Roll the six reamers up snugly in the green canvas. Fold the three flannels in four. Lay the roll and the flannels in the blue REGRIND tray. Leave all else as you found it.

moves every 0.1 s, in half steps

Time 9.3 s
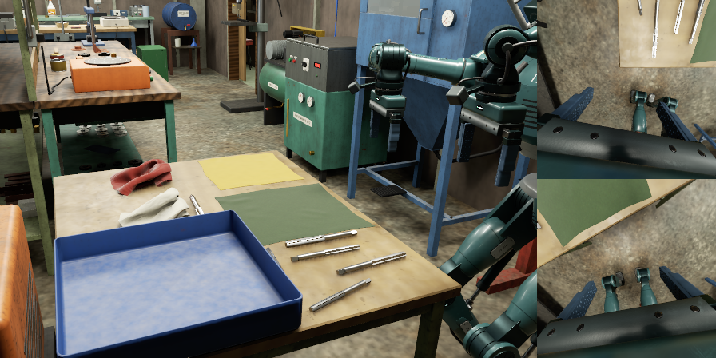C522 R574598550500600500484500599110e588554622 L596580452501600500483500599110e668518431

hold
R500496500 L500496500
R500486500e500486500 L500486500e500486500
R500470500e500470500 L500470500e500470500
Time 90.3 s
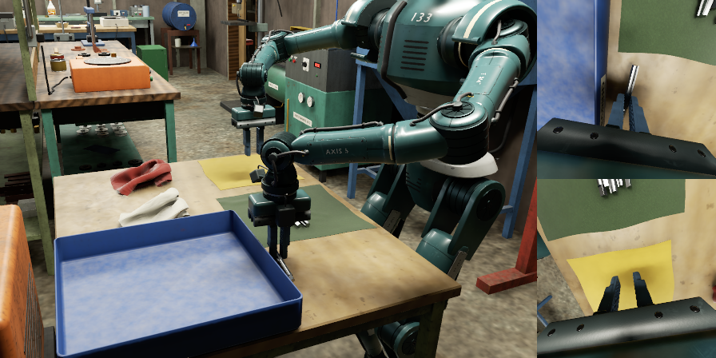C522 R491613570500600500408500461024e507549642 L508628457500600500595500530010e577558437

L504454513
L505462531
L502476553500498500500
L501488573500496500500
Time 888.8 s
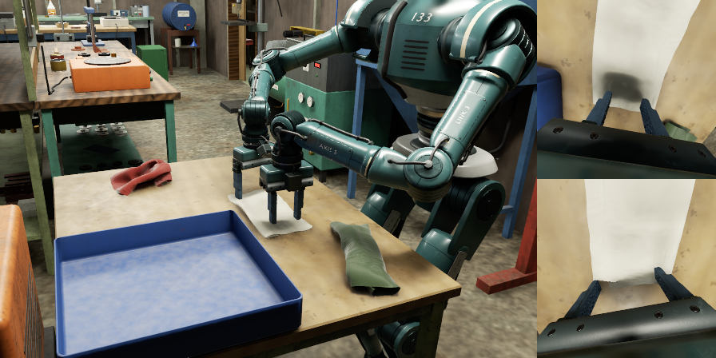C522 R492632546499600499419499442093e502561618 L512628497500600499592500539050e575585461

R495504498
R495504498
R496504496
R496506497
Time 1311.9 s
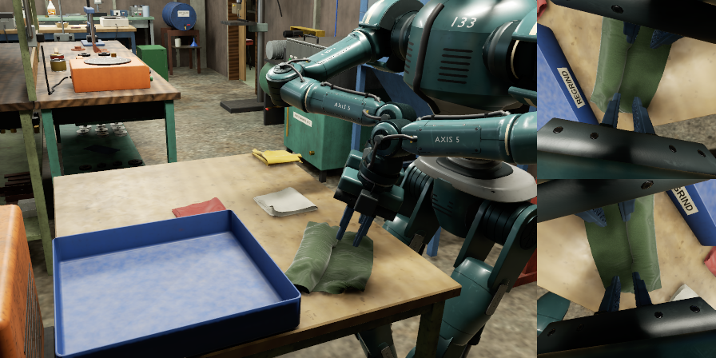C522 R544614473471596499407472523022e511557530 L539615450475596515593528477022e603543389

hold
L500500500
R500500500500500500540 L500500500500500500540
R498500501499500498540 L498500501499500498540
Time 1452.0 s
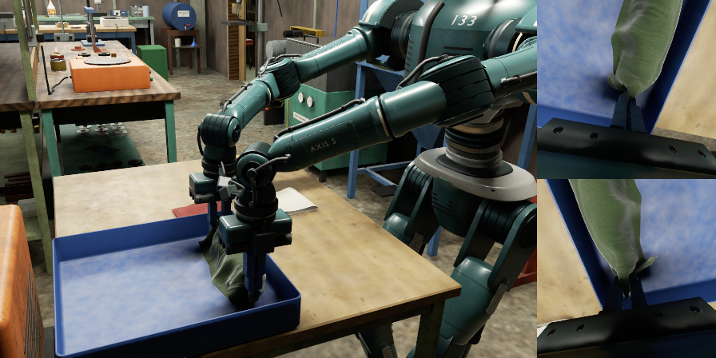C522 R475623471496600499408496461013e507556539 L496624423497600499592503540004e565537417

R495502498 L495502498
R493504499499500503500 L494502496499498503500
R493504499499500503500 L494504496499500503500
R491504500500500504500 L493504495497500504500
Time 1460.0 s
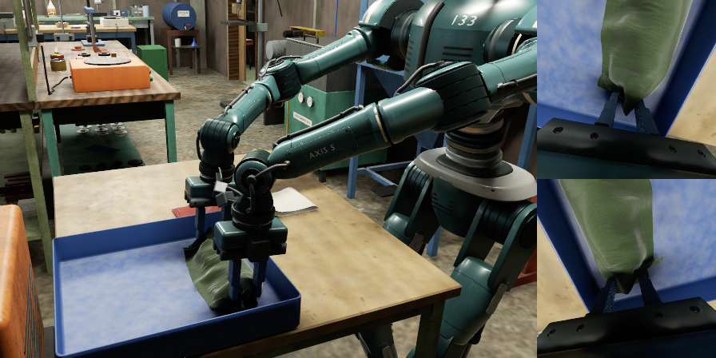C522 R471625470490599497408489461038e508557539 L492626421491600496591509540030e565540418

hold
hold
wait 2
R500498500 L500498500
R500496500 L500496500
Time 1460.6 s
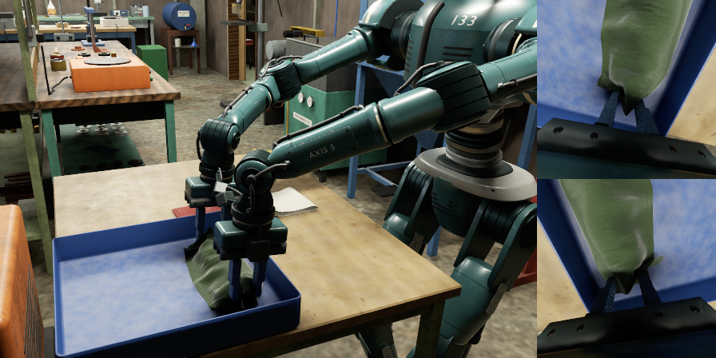C522 R472625470490599497408489461038e508557539 L492626421491600496591509540030e565540418

R498488501 L499488498
R499480503499500498500 L501482497
R499474503 L501476497
R497472504 L503472496
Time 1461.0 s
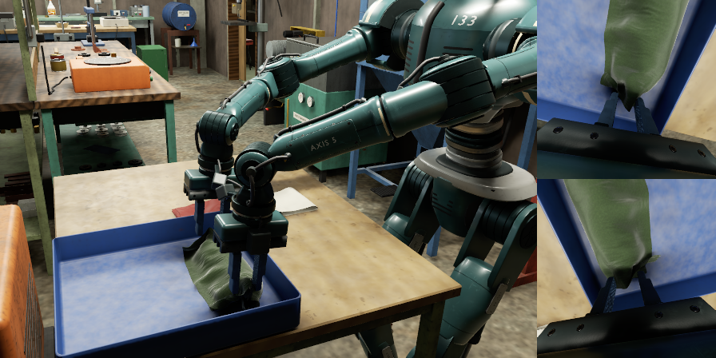C522 R471621471491599496408490461038e507555540 L493622420491600496591510540030e565537417

R496472506 L501472493
R496472509 L501474493501500502500
R492474515498500501500 L503474492499500503500
R491478518499500503500 L504476489497500504500
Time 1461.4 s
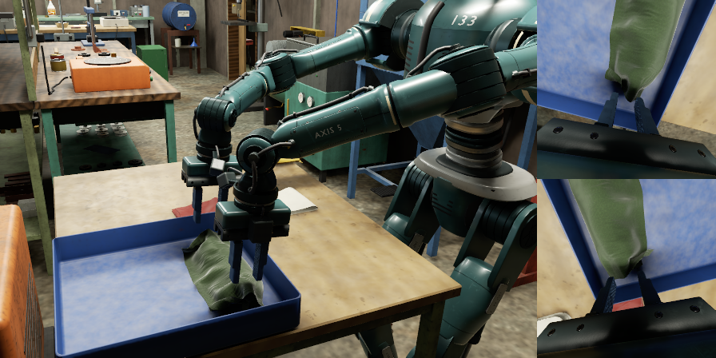C522 R470615473490599496408489461038e505553543 L493616419490599496591511540030e567534414

R490480521499500503500 L503480487497500504500
R490480521499500503500 L503480487500500504500
R488480521497500504500 L504480487500500504500
R490478521 L503478487
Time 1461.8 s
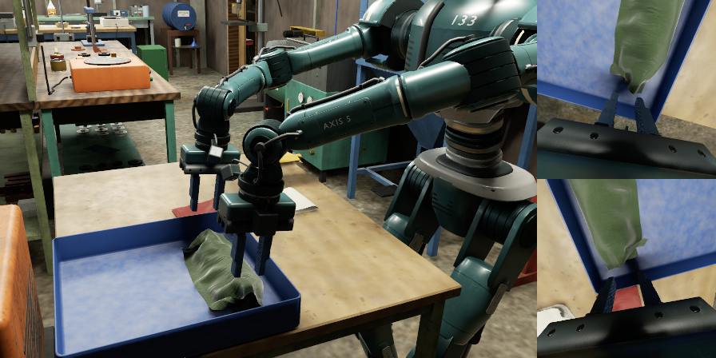C522 R468611477487599494409486461038e503552549 L494612416487599495591514540030e570530411

R488478521499500503500 L503478487497500504500e511478490
R489480519500500504500 L503480487497502504500e509478491
R491484518 L504482489499500503500
R492486515499500503500 L504486491499500503500
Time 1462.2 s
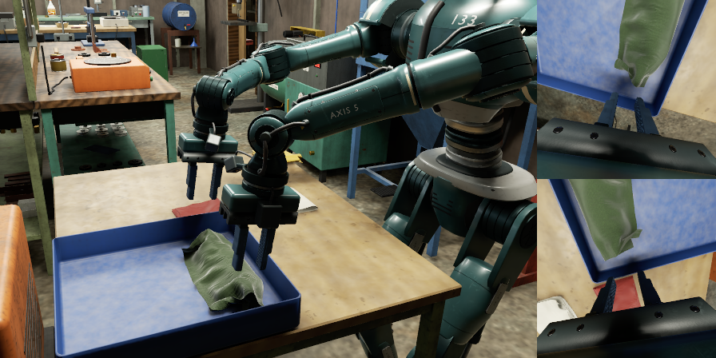C522 R466607481485599494409484461038e502550553 L494608414485599494591517539030e572527409

R496492509 L502492495
R497496504 L500496496
hold
hold
hold
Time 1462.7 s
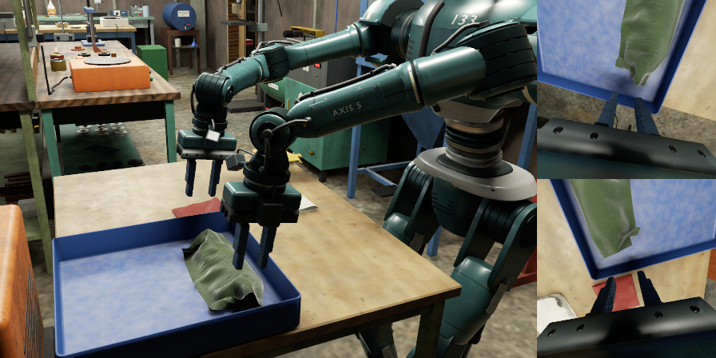C522 R465606482485599494409483461038e501549555 L495607413484598493591517539030e572526408

R503500501500500500490 L501500502
R506502499 L504502503
R513504496501500497500 L511502508501500497500
R523506493502500495500 L517504512502500495500
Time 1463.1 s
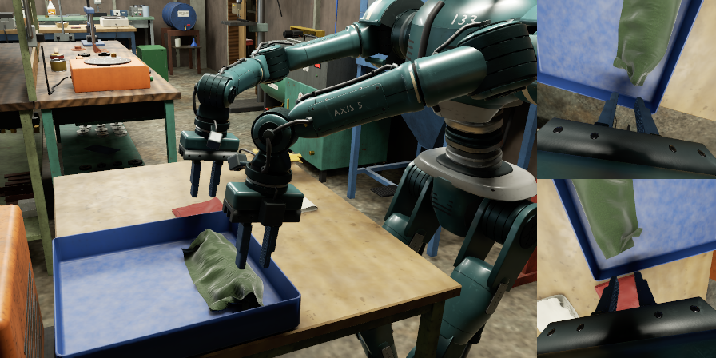C522 R467606482486599494409485461028e501550555 L496607414485599494591516539030e573526407

R532508488503500492500 L522508518503500492500
R538510487503500492500 L526510521504500491500
R540512487503500492500 L530510523504500491500
R541512488503500492500 L529510521503500492500
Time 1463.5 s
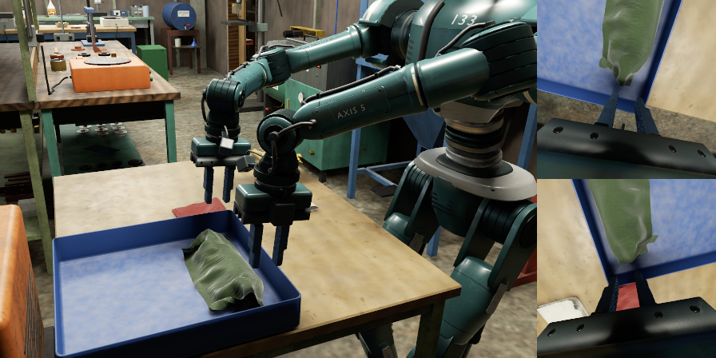C522 R475608479492600496408491461028e502551553 L502609419491600497592509539030e574526406

R541514488504500491500 L529512521503500492500
R538518492504500491500e503504487 L528516520504500491500e500498500
R536524495503500492500 L527522518504500491500
R530526498503500492500 L524526517503500492500
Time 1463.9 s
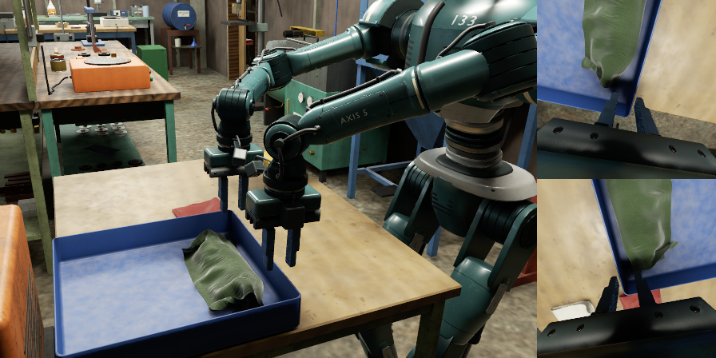C522 R483613478498600499408497461028e503553551 L508613423497600499592503539030e574526406

R522526500 L521528512502500495500
R515524499501500497500 L513524507503500496500
R509516500 L506516504
R503510501 L503508501
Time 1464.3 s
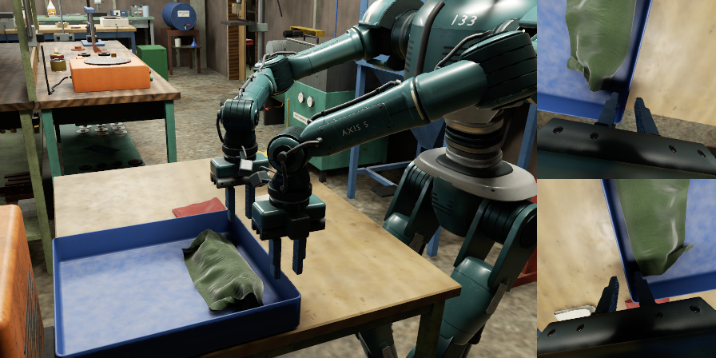C522 R486617478500600499408499461028e504556550 L510617424500600500592500539030e574528406

L500504500
hold
L500500500
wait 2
R500500500
R500502500 L500502500
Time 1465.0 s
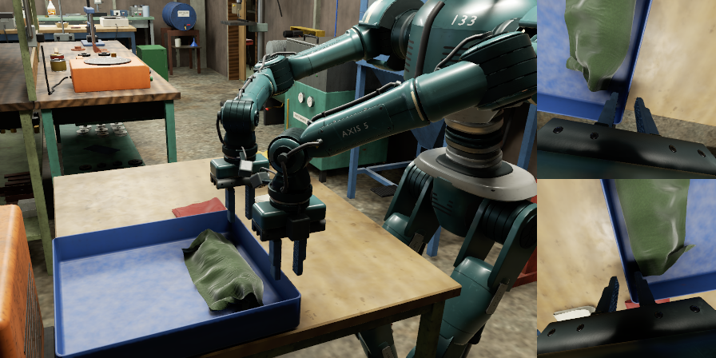C522 R486617478500600499408499461028e504556550 L510618424500600500592500539030e574529406

R500506500502500499500 L500506500
R500510500 L500510500
R500512500 L500512500499502498500
R500512500 L503512501
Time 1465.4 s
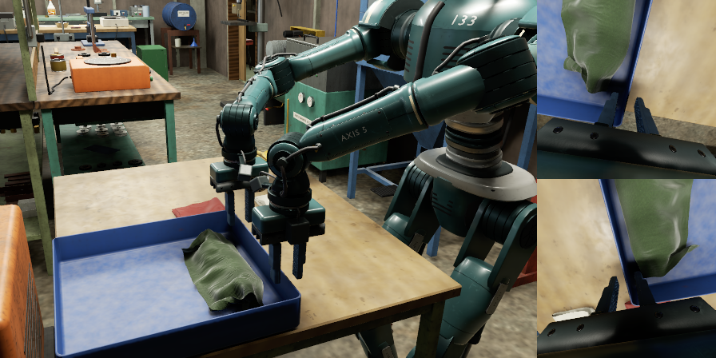C522 R486619478500600500408500461028e504556550 L510619424500600500592500539030e574530406

R502512499 L503512501
R503510501 L503512501
R503510501 L504512503
R504510503 L506510504
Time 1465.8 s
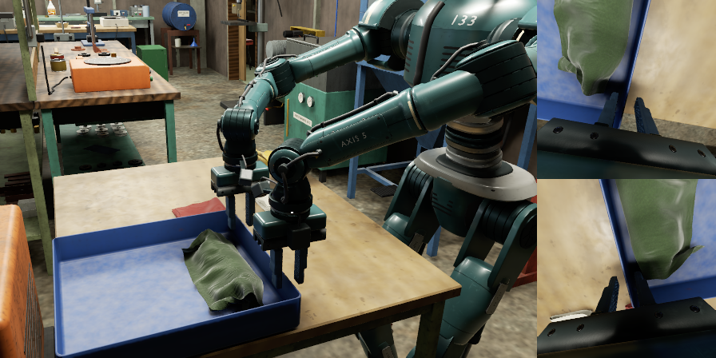C522 R486622478500600500408500461028e505558550 L511622424500600500592500539030e573531407

R508508503 L506506504
R508506503 L508506503
R509506504 L510504502
R509504504 L511504504
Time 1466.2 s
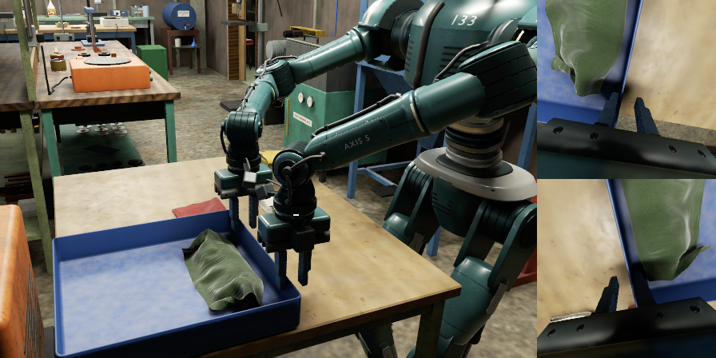C522 R488623479500600500408500461028e505559551 L513623425500600500592500539030e574532406

R511502504 L509502504
R512502505 L511502504
R512502505 L513502504500500500497
R510502506 L512502505
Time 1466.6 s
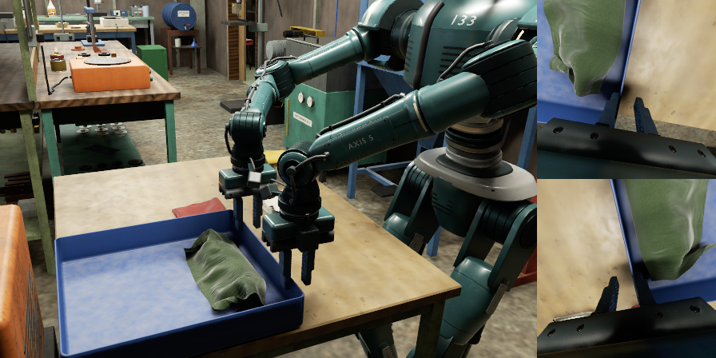C522 R490623480500600500408500461029e505559552 L515624426500600500592500539028e575531405

R506500504 L508500503
hold
hold
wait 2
L505502502
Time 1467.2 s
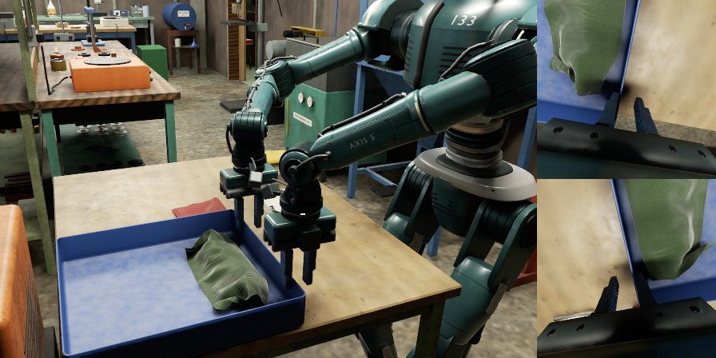C522 R491623480500600500408500461029e505559553 L515624426500600500592500539028e575531405

R505500502
R511500504 L511502504
R516500505 L517502507e503490496
R522500509 L525502510
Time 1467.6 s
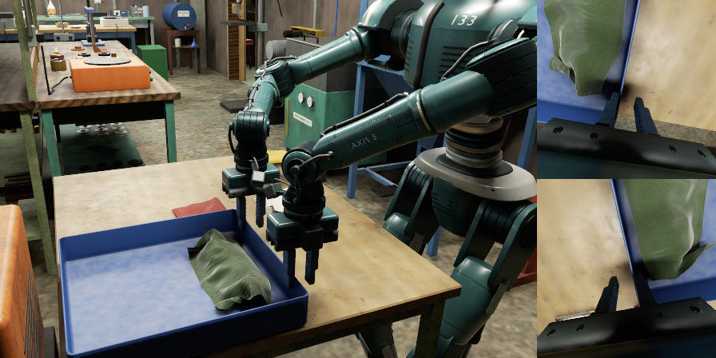C522 R492623480500600500408500461029e505559553 L516624427500600500592500539028e576530404

R528500511 L530500512
R533500512 L534502514
R537500515 L536502513
R537500515 L538500514
